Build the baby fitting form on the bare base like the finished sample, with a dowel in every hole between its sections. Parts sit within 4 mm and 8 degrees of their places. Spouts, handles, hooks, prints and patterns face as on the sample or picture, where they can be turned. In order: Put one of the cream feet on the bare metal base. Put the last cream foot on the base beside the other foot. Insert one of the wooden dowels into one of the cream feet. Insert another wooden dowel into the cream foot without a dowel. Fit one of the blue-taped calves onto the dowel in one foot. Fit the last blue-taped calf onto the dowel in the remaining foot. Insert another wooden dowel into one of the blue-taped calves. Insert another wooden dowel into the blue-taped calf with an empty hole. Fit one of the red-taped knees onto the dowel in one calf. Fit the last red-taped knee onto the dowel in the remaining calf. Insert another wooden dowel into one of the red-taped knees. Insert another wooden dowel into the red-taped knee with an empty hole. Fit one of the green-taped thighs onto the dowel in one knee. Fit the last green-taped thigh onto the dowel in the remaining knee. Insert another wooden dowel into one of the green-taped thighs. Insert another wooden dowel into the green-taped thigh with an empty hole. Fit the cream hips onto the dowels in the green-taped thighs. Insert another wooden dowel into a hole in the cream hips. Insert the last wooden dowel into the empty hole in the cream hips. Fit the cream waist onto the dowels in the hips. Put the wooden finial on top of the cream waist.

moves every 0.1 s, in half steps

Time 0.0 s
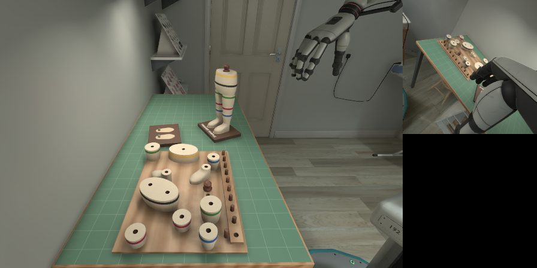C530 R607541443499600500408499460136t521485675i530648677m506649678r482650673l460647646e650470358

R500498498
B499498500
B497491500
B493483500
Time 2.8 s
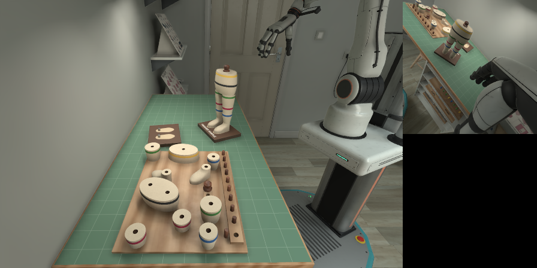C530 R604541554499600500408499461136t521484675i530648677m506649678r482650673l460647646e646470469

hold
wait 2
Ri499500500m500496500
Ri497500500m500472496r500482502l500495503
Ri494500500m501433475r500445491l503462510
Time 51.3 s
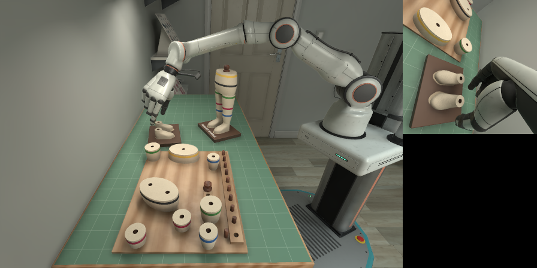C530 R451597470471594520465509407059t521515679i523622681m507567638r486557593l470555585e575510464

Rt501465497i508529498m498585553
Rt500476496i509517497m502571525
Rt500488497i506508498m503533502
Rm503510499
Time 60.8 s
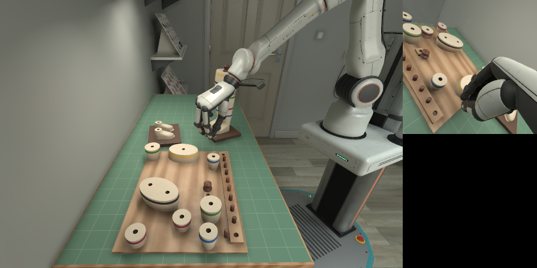C530 R507594430495600497410494457000t522556676i534573677m509577678r486558581l469559573e622471447

R412456544500522500500t500508497i499497499r500502499l500500499
R408462544500526502500
R408468544500530502500
R408478544502532502500m500494497r499502499
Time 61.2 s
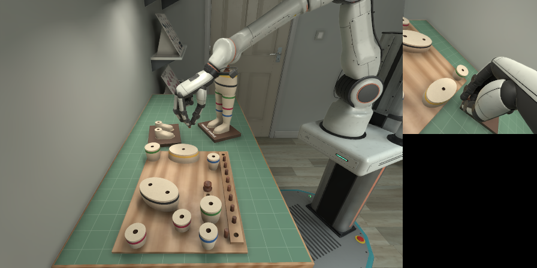C530 R487587440495600498403495476000t522556676i534573678m509577678r486560580l469559573e613474448

R406486546502532504500
R404498546502530504500
R406510546502526504500
R410520542502522504500
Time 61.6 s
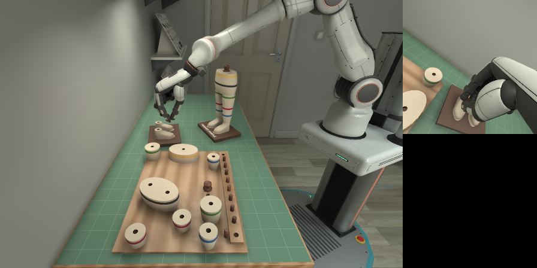C530 R465588451495600499400495497000t522556676i534573678m509577677r485561580l469559572e598483450

R425526535502518504500
R443526527502512504500
R464522517502506504500
R485510507
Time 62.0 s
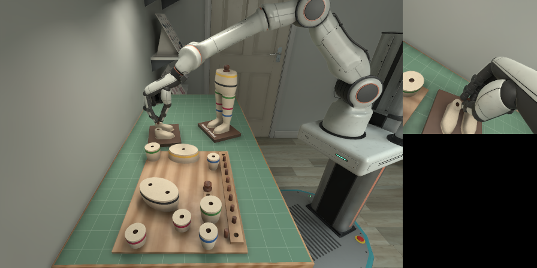C530 R454593456495600500400495505000t522556676i534573678m509577677r485561580l469559572e587492451

hold
hold
hold
R502500498
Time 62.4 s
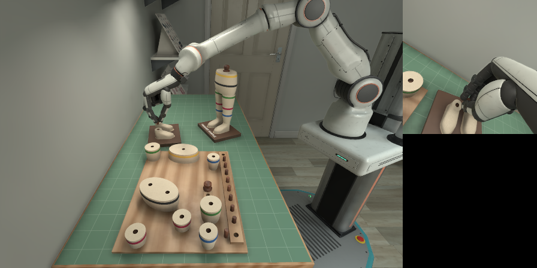C530 R454593456493600500400493505000t522556676i534573678m509577677r485561580l469559572e587492451

R502500498500502500500
R502500498
R504502496
R505506492
